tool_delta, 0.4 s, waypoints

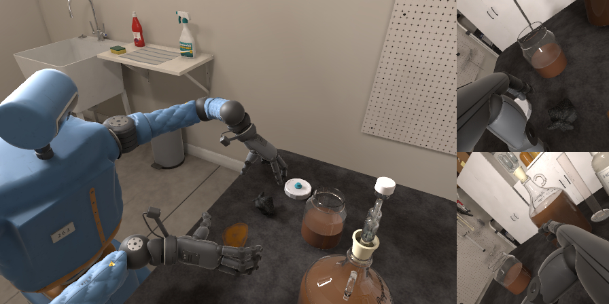R 1 565 485, 68 18 71, 73 0 -69, 96, tips 17 -37 106, 32 130 106, 6 131 107, -20 131 104. L 93 606 739, -3 100 0, -96 -3 27, 96, tips 17 13 122, 29 -106 123, 6 -107 125, -13 -40 67. Camera 722, -1 57 82, 100 2 0

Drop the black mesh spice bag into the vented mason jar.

R501500500500500500500t500500500i500500501m500500500r500500500 L514499499503499502500t500500500r500500500
